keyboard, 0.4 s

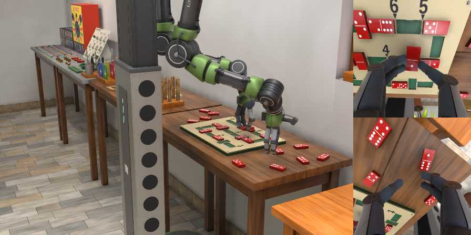R 342 586 1550, 0 100 1, -44 1 -90, 36, tips 0 -27 145, 12 26 147, -12 26 147. L 279 585 1810, -1 100 0, 39 1 -92, 23, tips 0 20 145, 12 -19 147, -12 -19 146. Base. Camera 1452, -1 29 96, 100 2 0

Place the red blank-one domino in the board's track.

R> d6 f18 s32 e10 x1 L> d28 f18 s33 q3 x15
